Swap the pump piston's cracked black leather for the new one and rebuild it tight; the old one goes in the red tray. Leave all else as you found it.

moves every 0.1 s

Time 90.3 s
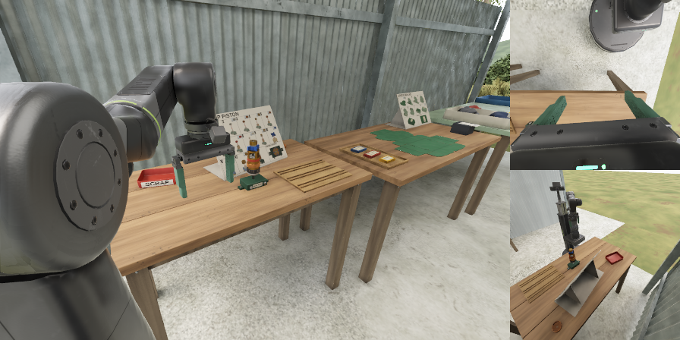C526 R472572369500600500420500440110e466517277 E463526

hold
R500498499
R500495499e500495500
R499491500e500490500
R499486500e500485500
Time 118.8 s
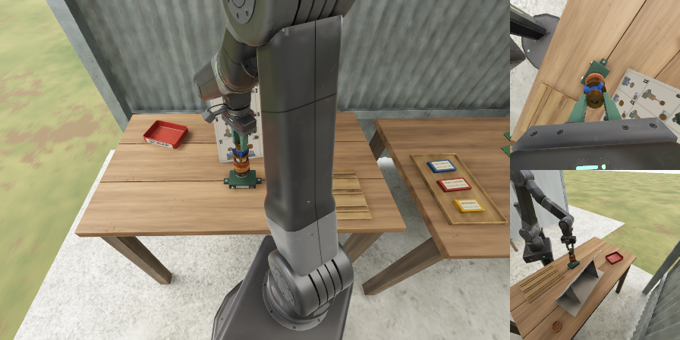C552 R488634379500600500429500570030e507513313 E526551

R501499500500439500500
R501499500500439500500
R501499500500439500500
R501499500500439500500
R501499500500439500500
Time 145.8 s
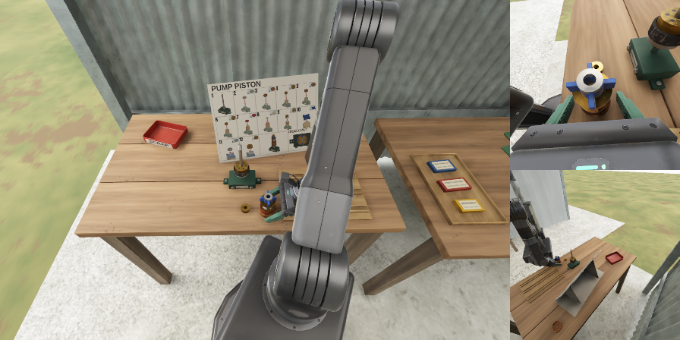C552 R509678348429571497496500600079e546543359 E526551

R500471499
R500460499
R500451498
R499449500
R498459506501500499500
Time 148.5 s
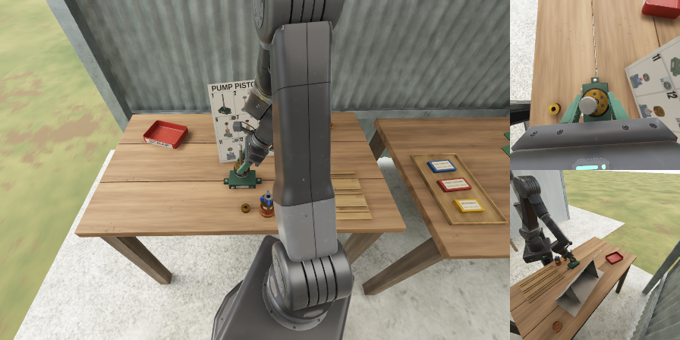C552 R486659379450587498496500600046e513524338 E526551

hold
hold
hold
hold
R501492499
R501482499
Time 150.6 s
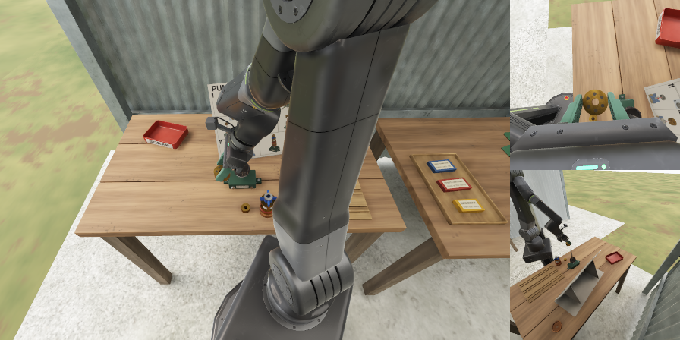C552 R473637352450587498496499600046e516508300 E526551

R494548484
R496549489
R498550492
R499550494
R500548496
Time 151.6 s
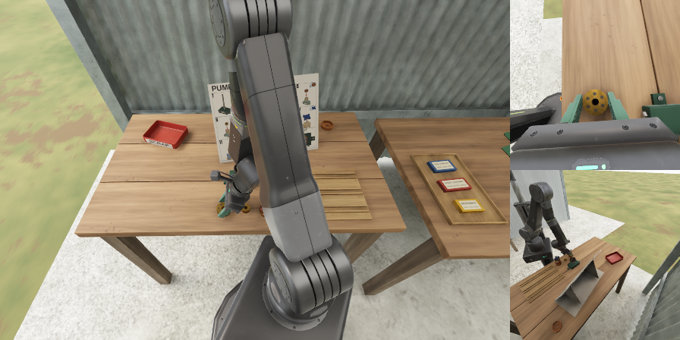C552 R471677347450587498496500600047e498532344 E526551

hold
hold
hold
hold
R501491500
R501482499
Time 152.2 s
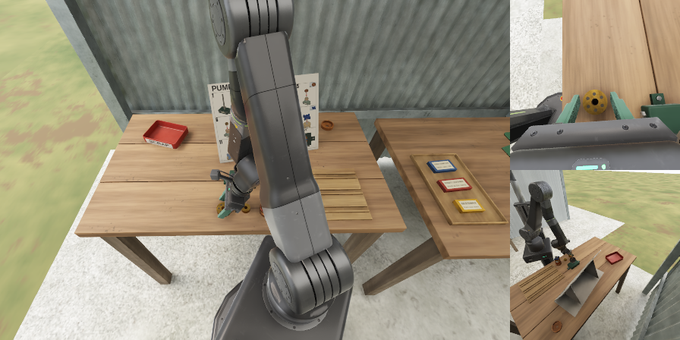C552 R471675347450587498496500600056e498531343 E526551

R501469498
R500458499
R500450499
R500448499
R500447500
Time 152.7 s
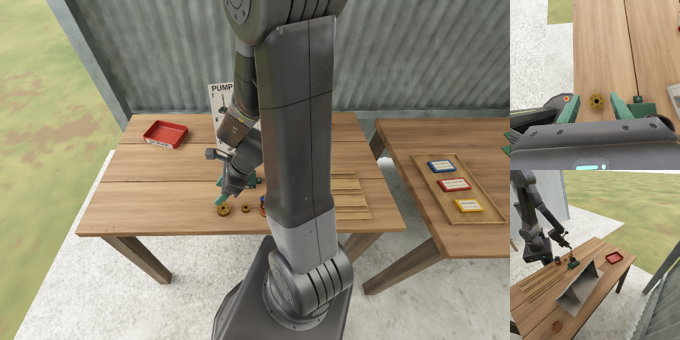C552 R471651347450587498496500600056e507514317 E526551

R501447501
R505448505
R510451512500500500517
R517460524
R523471533
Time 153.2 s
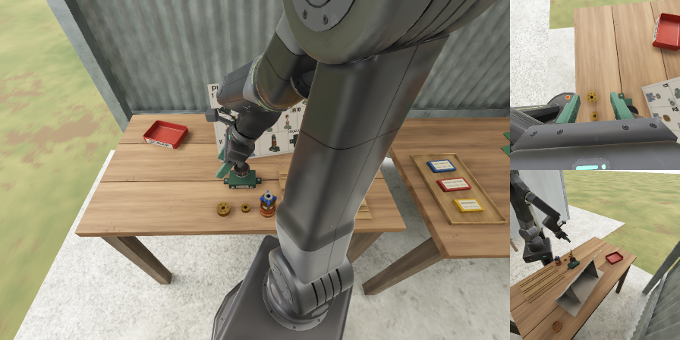C552 R476626355450587499496499600056e520507293 E526551

R527484540
R529496542
R527509542
R523521539
R514535529
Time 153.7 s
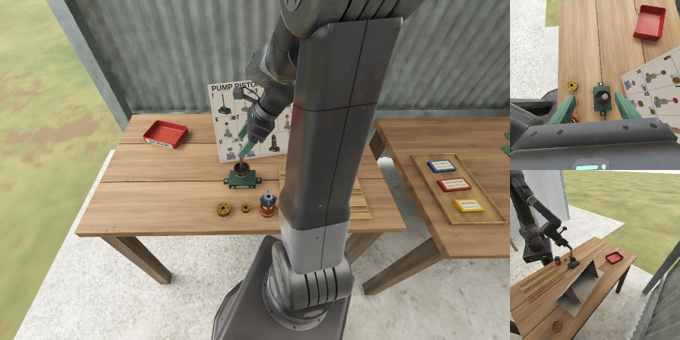C552 R489630376450587498496500600073e519510309 E526551

R505545519
R496550509
R492551502
R491547498
R493541498
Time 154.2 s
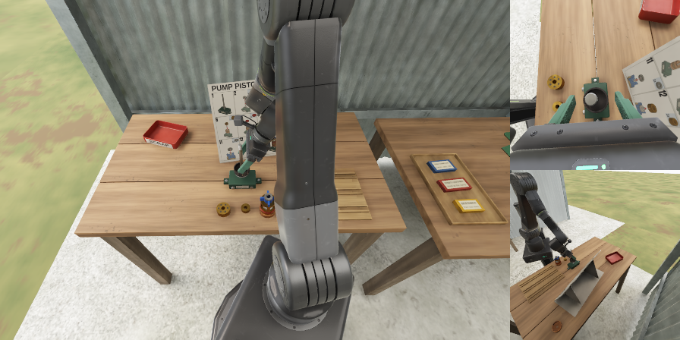C552 R487656379450587498496500600073e514521333 E526551

R496530499
R499518499
R501508499
hold
hold
R500499499500500500460
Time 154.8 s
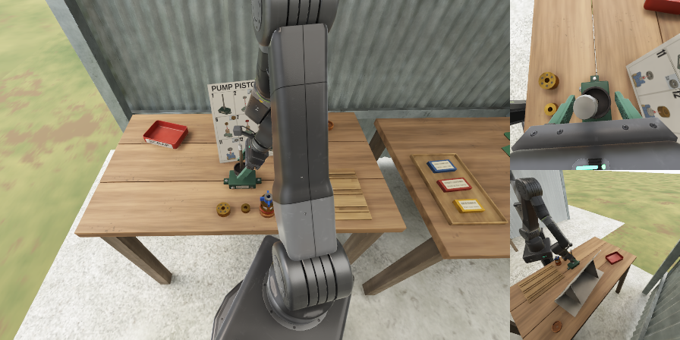C552 R486663379450587498496500600073e512526341 E526551

R500499499500500500460
R500499499500500500460
hold
R501499499500500500460
R501499499500500500490
R501499499500500500490
R500499499500500500490
hold
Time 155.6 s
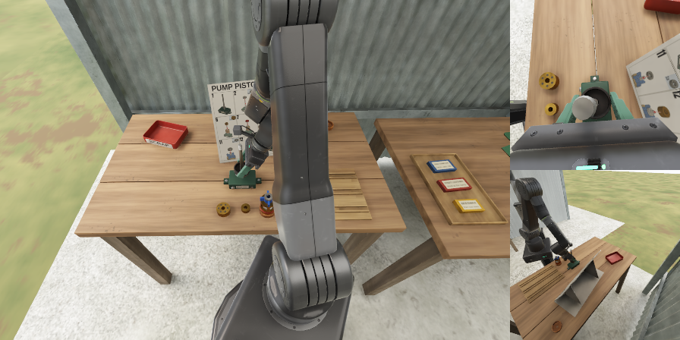C552 R486663379451587498496500600056e512526341 E526551

hold
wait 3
R501495499
R501488499
R501477498
R500468498
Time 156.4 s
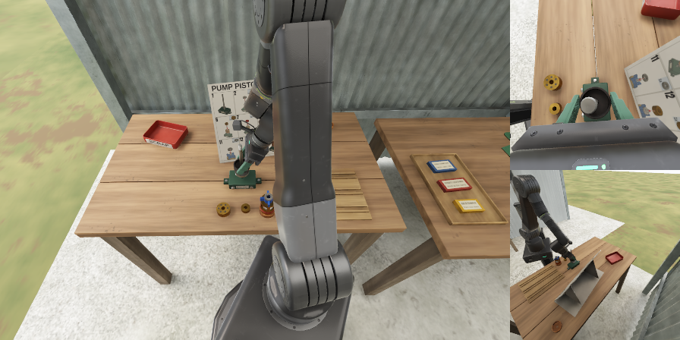C552 R486656379451587498496500600056e513523337 E526551

R500463499
R500460499
R500459499
R501460499
R501461499
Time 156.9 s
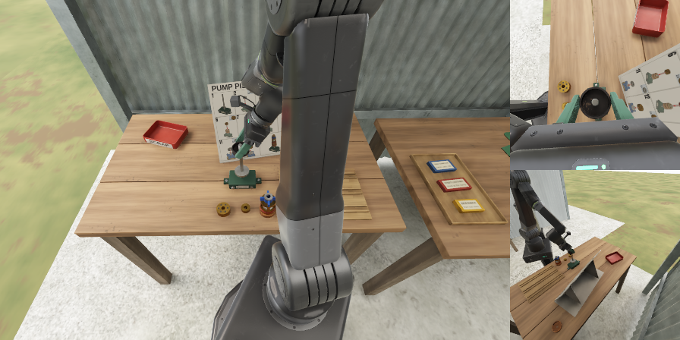C552 R486635379451587498496500600056e516514320 E526551

R499462501
R492468505500501501500
R483475512
R470486521500502500500
R460495529500504500500
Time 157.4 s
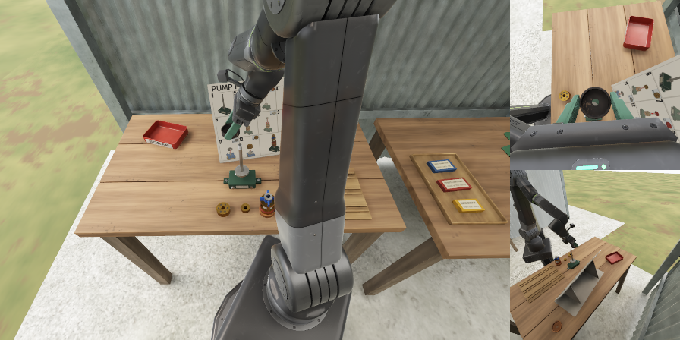C552 R479622384450587499498500600056e516512313 E526551

R454500532501504500500
R454500533501504501500
R454500533501504501500
R455501533500505501500
R454502532500505500500
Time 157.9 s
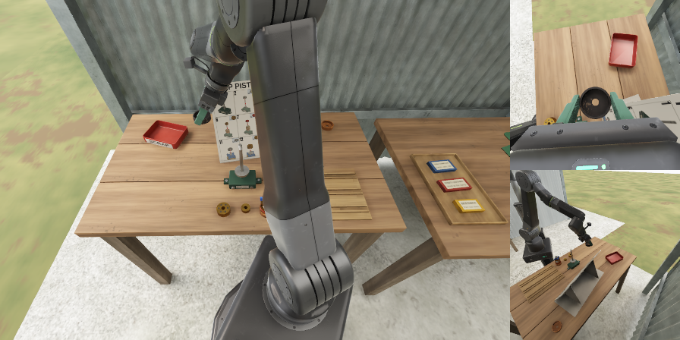C552 R452623403451587503506501600056e504519326 E526551

R455503532501504500500
R455506532501504501500
R455508533501504501500
R455511533501504501500
R456514532501504501500
